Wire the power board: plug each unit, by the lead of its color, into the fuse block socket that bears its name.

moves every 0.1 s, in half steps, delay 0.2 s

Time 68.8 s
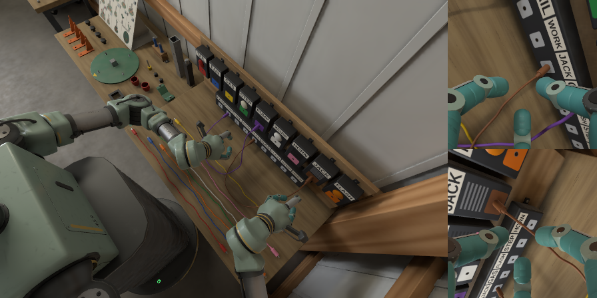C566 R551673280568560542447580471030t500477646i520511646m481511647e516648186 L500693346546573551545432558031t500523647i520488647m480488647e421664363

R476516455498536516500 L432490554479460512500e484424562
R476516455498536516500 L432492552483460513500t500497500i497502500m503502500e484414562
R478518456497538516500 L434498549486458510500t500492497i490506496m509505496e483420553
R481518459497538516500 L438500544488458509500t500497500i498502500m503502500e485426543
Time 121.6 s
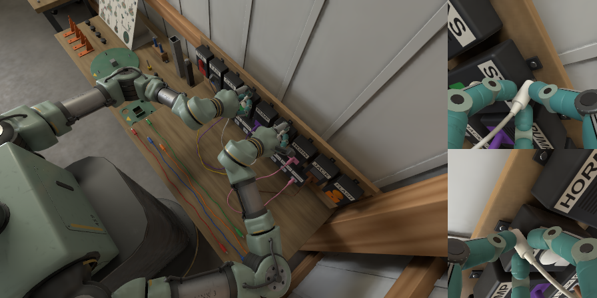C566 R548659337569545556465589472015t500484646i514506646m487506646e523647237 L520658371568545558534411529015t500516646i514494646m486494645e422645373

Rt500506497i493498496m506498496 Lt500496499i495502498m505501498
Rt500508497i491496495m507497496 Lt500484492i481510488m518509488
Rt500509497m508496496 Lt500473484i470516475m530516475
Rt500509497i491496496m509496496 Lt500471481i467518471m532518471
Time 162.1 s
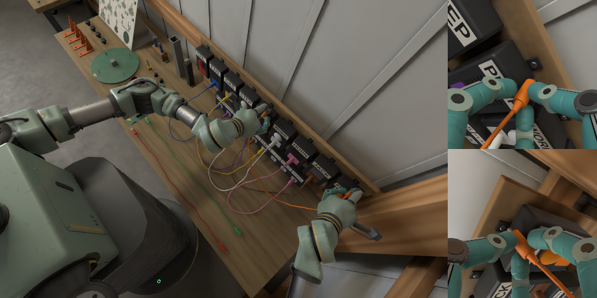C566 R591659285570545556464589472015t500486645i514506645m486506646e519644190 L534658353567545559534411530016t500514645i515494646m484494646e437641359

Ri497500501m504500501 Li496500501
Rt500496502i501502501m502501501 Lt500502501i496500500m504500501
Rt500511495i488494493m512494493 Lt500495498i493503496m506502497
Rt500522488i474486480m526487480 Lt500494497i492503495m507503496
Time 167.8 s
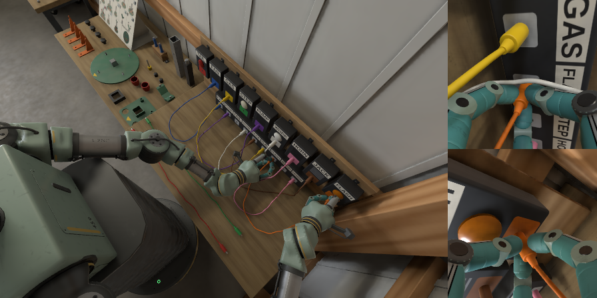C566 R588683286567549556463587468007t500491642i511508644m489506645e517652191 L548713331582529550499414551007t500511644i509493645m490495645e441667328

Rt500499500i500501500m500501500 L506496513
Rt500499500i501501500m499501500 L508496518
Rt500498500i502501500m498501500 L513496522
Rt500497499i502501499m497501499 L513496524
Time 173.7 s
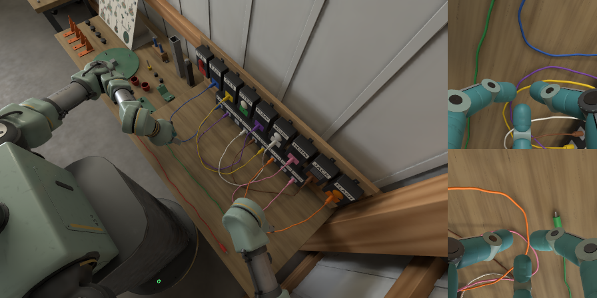C566 R522687263526596495404526514003t500488642i506504641m493504640e524632199 L448694349522594526497474596017t500518646i514492645m486492645e393648388

R425536497490542480500 L412518526515456518500
R425536497490542480500 L413518524515456518500
R424536494491542478500 L415518525515456518500
R424536494491542478500 L415518525515456518500e502470505
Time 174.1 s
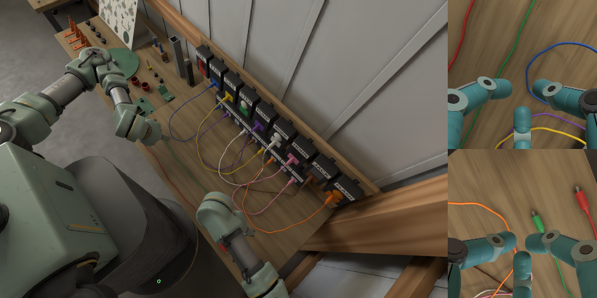C566 R510693262533593484413537533019t500481646i515509645m485508646e527631215 L433697353504593538476464590024t500520647i517490646m483490646e394638390

R426536493491542478500 L415516525515456518500e496478505
R437538492490540480500 L417520525517458519500e496484505
R450540491490536481500 L421524525517460519500e495494502
R471550485489532483500 L434538523517466519500
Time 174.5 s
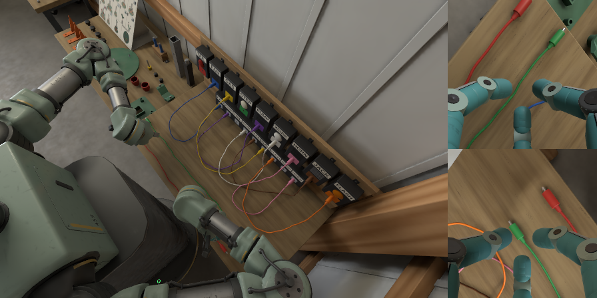C566 R498700261540587470429550550024t500480647i517510646m483510646e526629239 L418700358484588544459454579024t500520647i517490646m483490646e394633391

R490558481488530485500e481548540 L451550523517472519500
R503558480488524487500 L467558520515480516500
R509552482489520490500 L479556518514486515500
R508534488 L487540512509492510500
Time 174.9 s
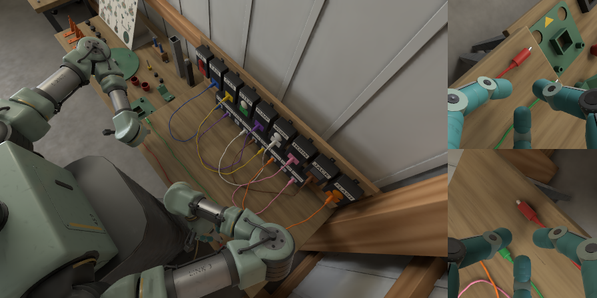C566 R494708258542580457445560558024t500480647i517510646m483510646e523635249 L407707362466581547451442565024t500520647i517490646m483490646e394636390

R505516493497506497500
L496506501502498501500
hold
hold
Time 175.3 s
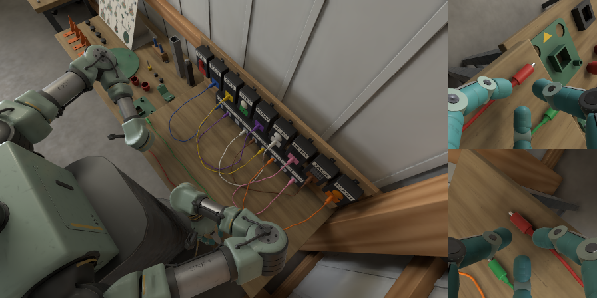C566 R495714257541577451451564559024t500480647i517510646m483510646e522638250 L405714365459577549451436559024t500520647i517490646m483490646e395640389

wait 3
R499498497 L501496498
R499500496 L501496496
hold
hold
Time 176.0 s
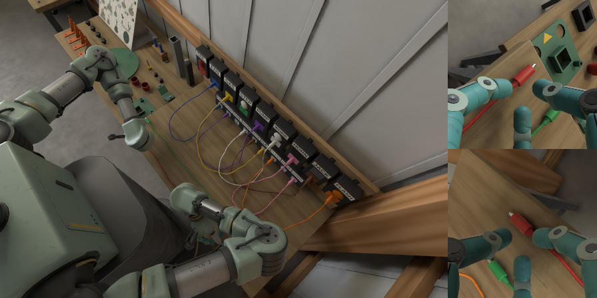C566 R495714256541577451451564559024t500480647i517510646m483510646e522638249 L405714364459577549451436559024t500520647i517490646m483490646e395640389

hold
hold
R508512488500502500500 L488512510
R517524476 L479526522
R523534470 L472536530e440538508
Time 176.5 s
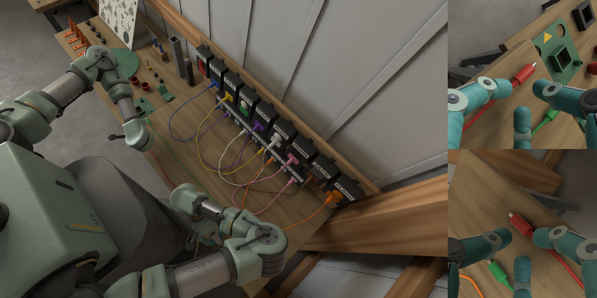C566 R495714256541577451451564559024t500480647i517510646m483510646e522638249 L405714364459577549451436559024t500520647i517490646m483490646e395640389

R521532471 L475534529500498500500e440538506
R516528480 L480530520e453534502
R510524484 L485524514
R505516491 L492516506
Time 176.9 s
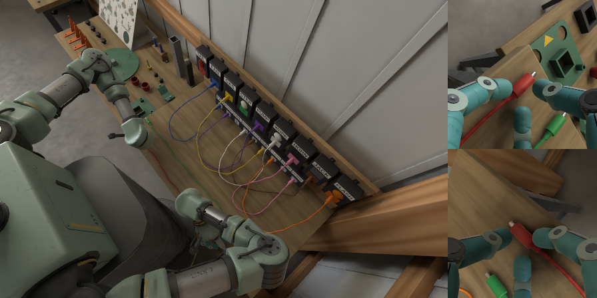C566 R499720252541576450451564559024t500480647i517510646m483510646e523643241 L401719369458577549450436559024t500520647i517490646m483490646e386646390

Rm499503501
Rt500506500i498502502m502502502 Lt500495500i498498502m502498502
hold
Rt500506499i498503502m502503502 Lt500495500i498497502m502497502
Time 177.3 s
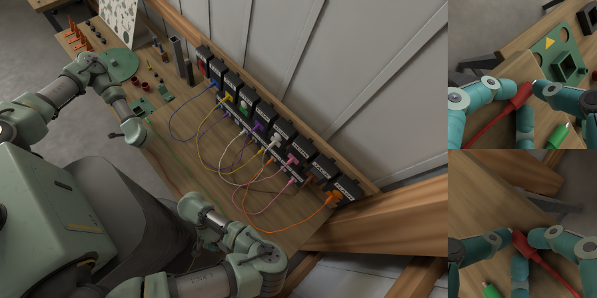C566 R500722251541577451451564559019t500480647i515505644m485505644e523645240 L400721370459577549450436558019t500520647i516495644m485495644e384647390

Rt500503498i500504501m499504501 Lt500500499i497497502m498495502
Rt500505497i497502499m503502499 Lt500496498i498497500m502497500
Lt500495498i497497500m503498500
hold
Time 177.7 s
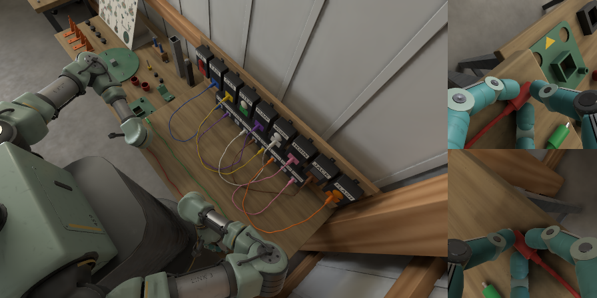C566 R500722251541577451451564559014t500483647i514504645m486504645e523645240 L400722370459577549450436558014t500517647i513497645m486496645e384647390

hold
Li497497500
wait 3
R499494497 L498494499
R496476499 L499476496
R495460502e506472506 L502460494
R492450504 L503450492
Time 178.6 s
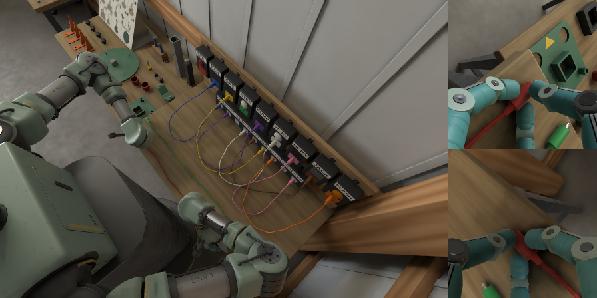C566 R500722251541576450451564559013t500485646i513505644m487505644e523644240 L400721370458577549450436558013t500515646i513495645m487495645e384647391

R492458504 L501458492
R496474501 L500474494
R498488499
hold
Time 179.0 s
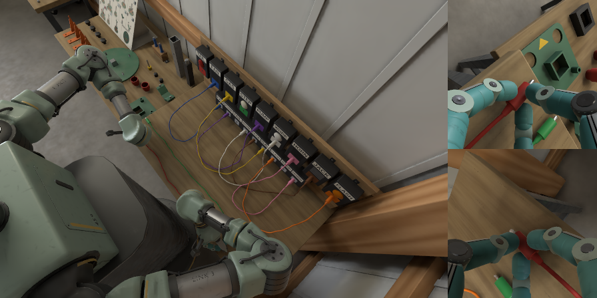C566 R499715252541577451451564559012t500488645i514506645m487506645e524638241 L401715370459577549450436558012t500512645i513493646m487494646e387640392

hold
R506476525500490500500t500501500i496500499 L517476512502512501500t500499499i496501498m504501498
R512454555500478500500t500502500i496499499m504499499 L537452528502524501500t500498499m505501498
R520432586500466500500 L557428544502536501500i495502498
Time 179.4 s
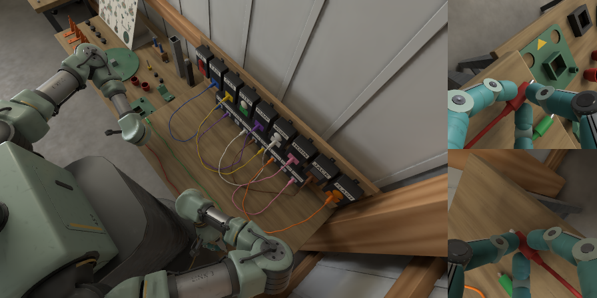C566 R499714252541577450451564559012t500488645i514506645m487506645e524638242 L401714369458577549450436559012t500512645i513493646m487494646e387640392

R522422599501460498500t500501499 L568418552500542500500m505501498
R526416607501458498500i496499498e490440552 L573412556500546500500e490432511
R526414607499456497500e489444543 L575410557501546498500e483436511
R527414607499456497500e488440538 L575408557503546499500e475446510
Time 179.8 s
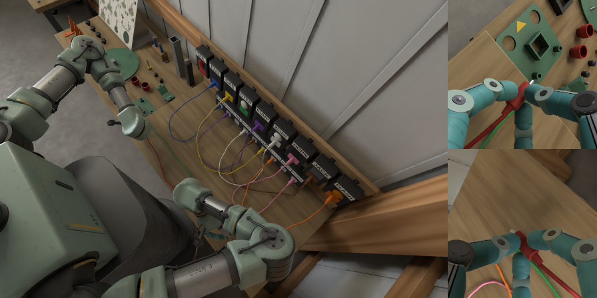C566 R503704266550577459441564549011t500489645i513506645m487506645e523627252 L411703377469576556463436567010t500511645i513494646m487494645e387630393

R527414607501456498500e487438536 L573410556503546499500e471454511
R525414609501456498500 L573412556502548501500e461470507
R522416610501454498500e487454525 L571416557503548499500
R520420611501454498500e487468523 L572418555503548499500
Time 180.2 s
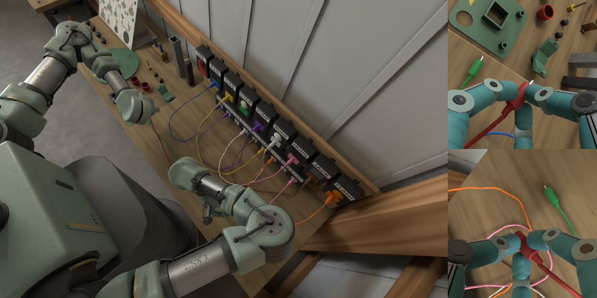C566 R507691282558576471432565535011t500489644i513506645m487506645e521619257 L422690386483576562480435574010t500511645i513494646m487494645e384622395

R518424615501454498500e487474523 L570422555503548499500
R514426615501454498500e487486525 L568426552502548501500
R511430619501454498500e489502524 L567430551502548501500
R508434620501452498500 L565432551503548499500
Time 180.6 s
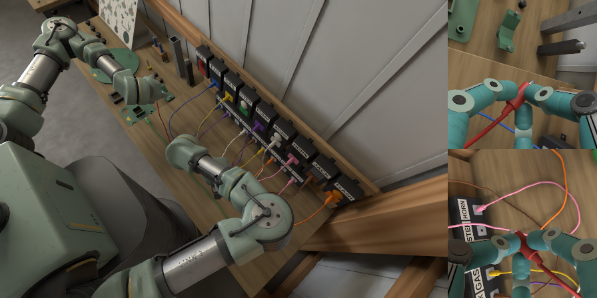C566 R511676305565576489426565514011t500489644i513506645m487506645e518610262 L437675397504576565502435576010t500511645i513494646m487494645e375622396

R505438623501452498500 L565434551504548499500
R505440623501452498500e483536536 L564438548504548499500
R502440624501452498500 L564438546504548499500
R502440624501452498500 L564440546503548499500i495501498
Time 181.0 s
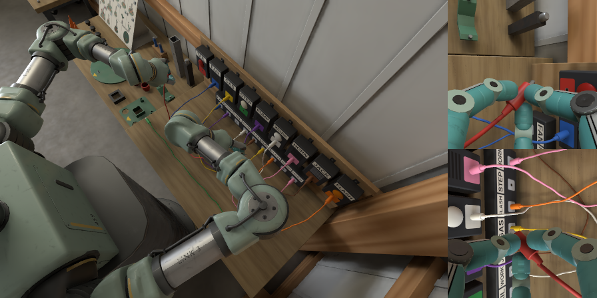C566 R513666326565575507425566493011t500489644i513506645m487506645e516614268 L448664406521576562523434572010t500511645i513494646m487494645e371625396

R500440625501452498500 L564438548503548499500
R503442622501452498500 L562442547503546499500
R504448618503454499500 L560450545503544499500
R515464601503458499500 L559468544503538499500
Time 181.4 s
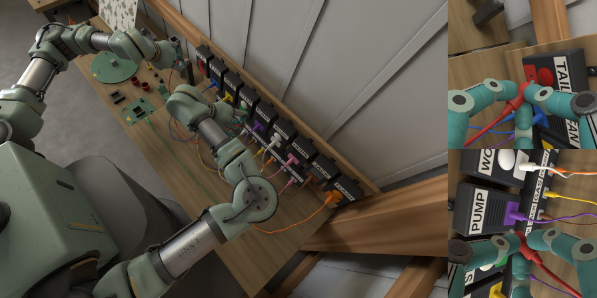C566 R513656349562575524430566473011t500489644i513506645m487506645e511620275 L459655415537575555541434563010t500511645i513494646m487494645e371625396

R526482582503464499500 L555488541503532499500
R536500560503470497500 L549506536502526501500
R542514543503476499500 L540514529502520501500
R531520526503484499500 L527518518
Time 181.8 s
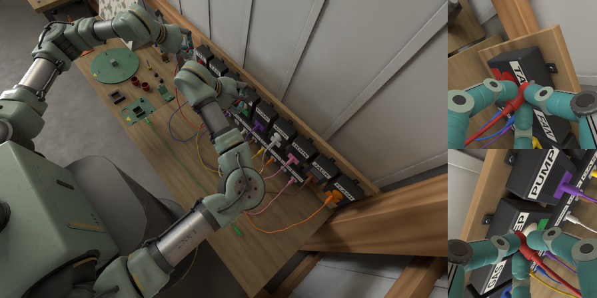C566 R515651366555575537438566457011t500489644i513506645m487506645e507626281 L469650423548575546553433552010t500511645i513494646m487494645e374627396

R519522511 L516520510501506498500
R506524502 L506520502
R501522498 L501520498501502498500
R499518497 L498514495
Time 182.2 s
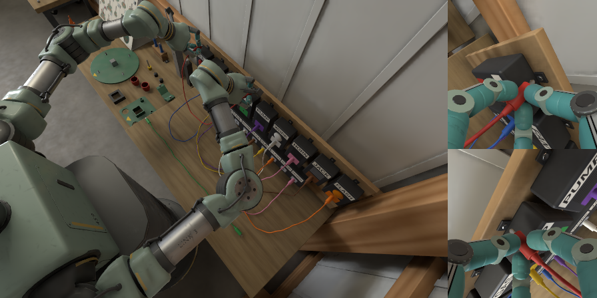C566 R520654372551575542442567452011t500489644i513506645m487506645e507629280 L474654427551575543557433548010t500511645i513494646m487494645e376629395

hold
L499500496
R499500496
Rt500501500
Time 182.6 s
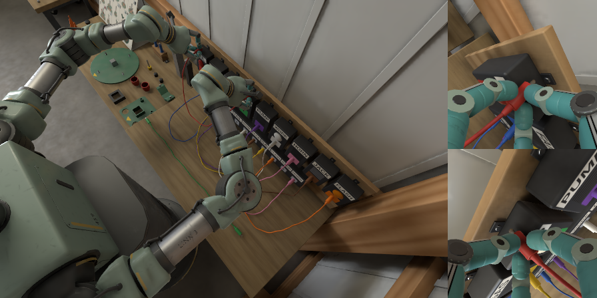C566 R520657372552574543443567453011t500489644i513506645m487506645e507631280 L474656427552574543557433548010t500511645i513494646m487494645e376631395

hold
Ri497500499 Li496500498m504501498
R498502495505500491500i499500500m502500500 L499502496507498492500i498500499m502500499
R496506494515502482500t500499500i501500500m499500500 L498504495515496482500t500501500i501500500m500499500
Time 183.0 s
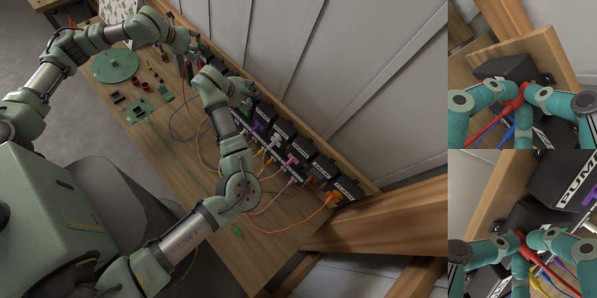C566 R520657372552574543443567453011t500489644i513506645m487506645e507631280 L474657427552574543557433548010t500511645i513494646m487494645e376631395

R494508492523504472500 L494508494522496474500t500502500i502499500m498499500
R494512492526504469500 L494510492526496469500i501499500
R494512494527504467500 L496512492529496468500
R493514495525504466500m501501500 L496512492529496468500
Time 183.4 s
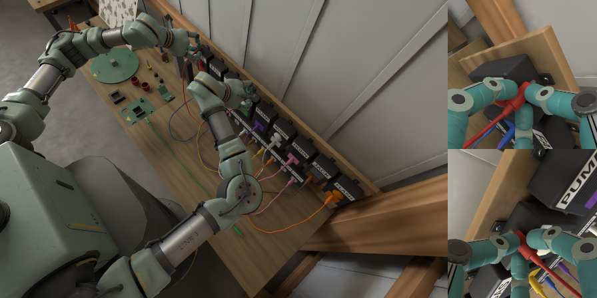C566 R520658371559564548450576459013t500488645i514505645m486505645e508635278 L474657427558565550549424542013t500513645i515494645m486494645e370636395

R495510496520504475500 L498508493521498476500m501500500
Rt500502499 Lt500498499
Rt500504498 Lt500497499
hold
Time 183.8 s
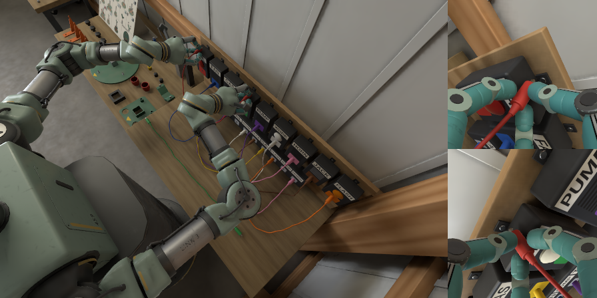C566 R519659371570546554463589471014t500485645i514506645m486506645e508641276 L474658426566547559535412531015t500515645i515493645m486494645e365643394

Rt500504498 Lt500496499
Rt500498501i500503502m501501501 Lt500501501i499499501m500499501
Rt500496502i498501502m503500501 Lt500503501i497500501m502500501
Ri497500501
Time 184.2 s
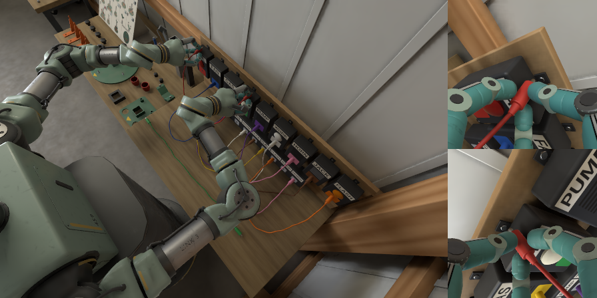C566 R519659371571545555464589473014t500486645i514506645m486506645e508641276 L474658426567545559533411530015t500514645i515493645m486493645e365643394

R501502496i496498500m503500501 Li496501500m503500501
Rt500506498i493496496m506498497 Lt500491496i490505494m509504495
Rt500508497i492496495m507498496 Lt500479489i477512483m522511484
Rt500510496i491495495m509497495 Lt500470481i467518470m533517471
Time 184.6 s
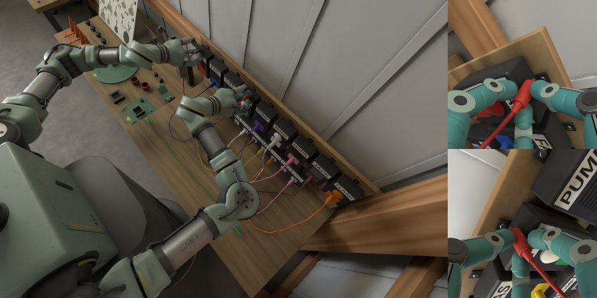C566 R519659371571545555464589472014t500482647i513507647m488505646e508642276 L473658426567545559533411530014t500517646i513494647m488494646e365643393

Rt500510496i491495495m509496495 Lm532517472
Rt500510496i490495495m510496495
R501498496t500511495i489494494m511495494 L499498496
R499496496i488493494m512494494 L499496496t500474483
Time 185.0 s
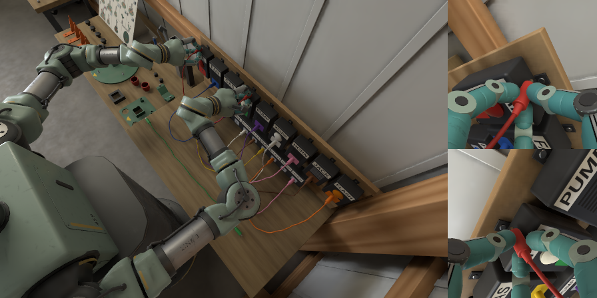C566 R519659371571545555464589472011t500484646i511506646m489504645e508641276 L474658426567545559533411530008t500513645i511495645m490496644e365643394

R493488489t500512494i487492493m513494493 L496490494
R483482483t500513494i486492492m514493492 L491484490
R459484466500498500500t500513493i485491491m515492491 L483482483
R434494453501498498500t500513493i484490490m516492490 L476482477
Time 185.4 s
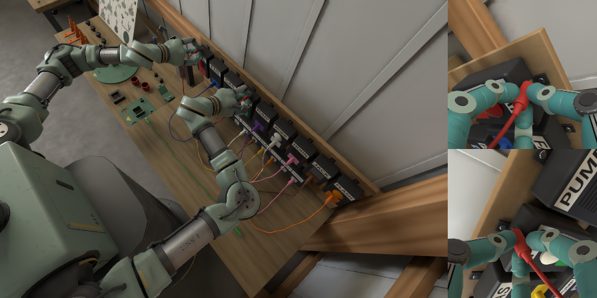C566 R519659371571545554464589472010t500485646i511506646m490504645e508641276 L474658426566545559534411530008t500513645i510494644m490496644e365643394

R417522447t500514493i483489489m517491489 L465490468503500499500
R412550454503498497500t500514492i482489488m518490488 L457496459
R415578465t500515492i481488487m519490488 L456510457503502497500
R419594471t500516491i480488486m520489487 L459524460
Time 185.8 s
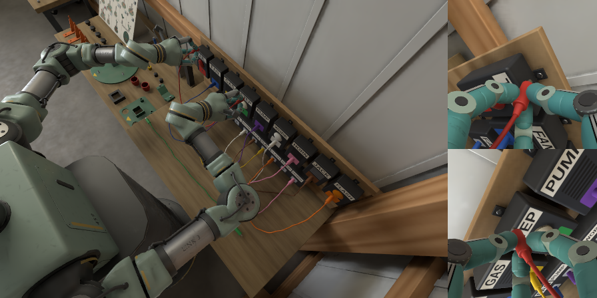C566 R509659364570545555465589472010t500486646i511506646m490505645e506649275 L469656422567545560533411530008t500513645i510494644m490496644e360642394

R427602478501500498500 L468544465501504498500
R438606482501498498500t500518490i479487485m521489485 L479558469501504498500i469519473
R458608492i478486484m522488484 L488564474
R479614499503498499500t500519489i477486483m523488483 L492564480503502497500
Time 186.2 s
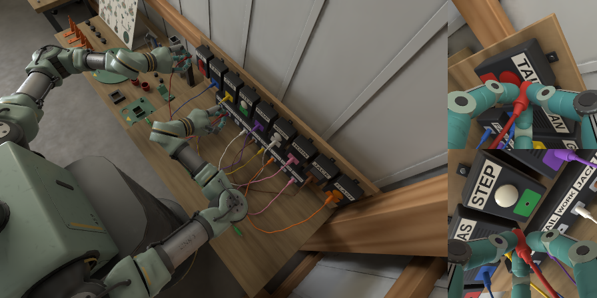C566 R495675359570543556466590473009t500486645i511506646m490504645e499662274 L463661416568543559533410529008t500513645i510494644m490496644e354645392

R503618510503498499500t500520488i476485482m524487482e489514496 L498556487
R517618517e491504501 L503550492e501536485
R530604523503498499500t500521487i475484480m526487480e493496508 L510542501
R536588525t500522487i474484480m526486480 L514540507
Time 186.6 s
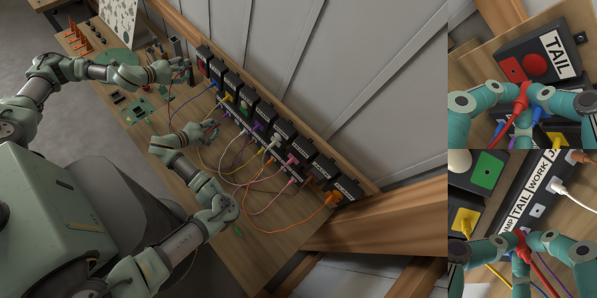C566 R492695360570542557468591473009t500487645i511506646m490504645e497667273 L462672414569542559532409527008t500513645i511495644m490496644e352650390

R542566530t500522486i473483478m527486478 L517536510501502498500
R547548536500498500500 L519534513
R547532536t500524485i471483476m528485477 L517530512
R544520533i470482475m529485476 L514524509
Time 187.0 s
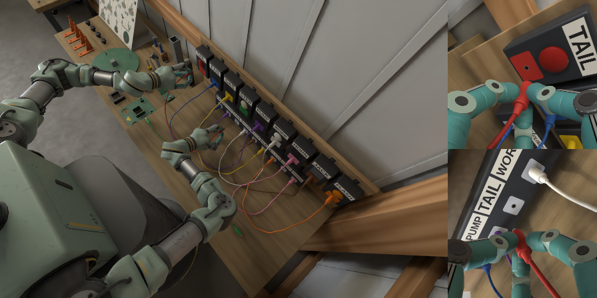C566 R498710365570541558468591474008t500487645i511506645m491504645e495666275 L464679415570541558531409527008t500513645i511495644m490496644e354655389

R531512522t500525484i470482474m530484475 L509514503502500501500
R516504510t500525483i469481473m530484474
Rt500526483i468481472m531483473
Rt500527482i468481471m532483472
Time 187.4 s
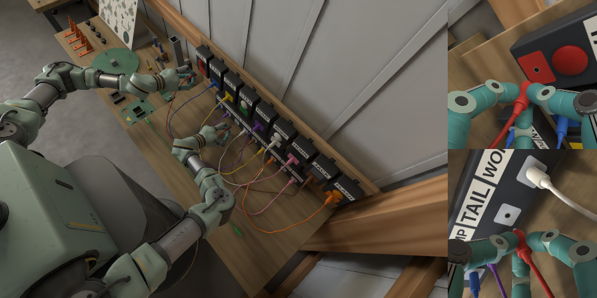C566 R505714371570541558469591474008t500487645i511506645m491504645e494664278 L467683417570541558531409526008t500513645i511495644m490496644e355656388

hold
hold
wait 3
R499496496 L501494496
hold
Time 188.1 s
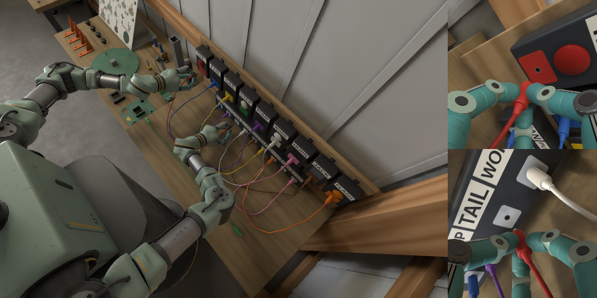C566 R505714371570541559469591474008t500487645i511506645m491504645e494664278 L467684417570541559531409526008t500513645i511495644m490496644e355657388

hold
hold
R509498505504502495500 L511496506501500496500
R517498512507504492500 L521498514504502495500
R521498518508504490500 L526498518504502495500
